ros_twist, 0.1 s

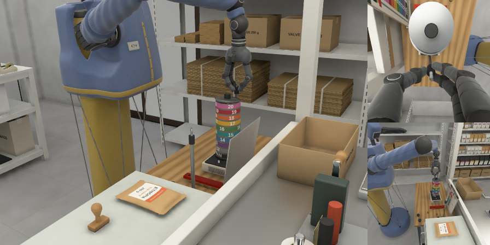R 722 -44 1107, 0 -1 -100, -100 3 0, 7, tips 0 -14 176, 15 16 177, -15 16 178. Base. Camera 1410 -1474 1556, -53 77 -36, 83 55 -4

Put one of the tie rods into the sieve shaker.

twist: {linear: {x: -0.003, y: -0.020, z: -0.019}, angular: {x: 0.01, y: 0.00, z: -0.18}}
gripper: {position: 0.000}
thumb: {thumb_x: 0.000, thumb_y: 0.000, thumb_z: 0.000}
index: {index_x: 0.000, index_y: 0.000, index_z: 0.000}
middle: {middle_x: 0.000, middle_y: 0.000, middle_z: 0.000}
cmd_vel: {linear: {x: 0.000, y: 0.000}, angular: {z: 0.00}}
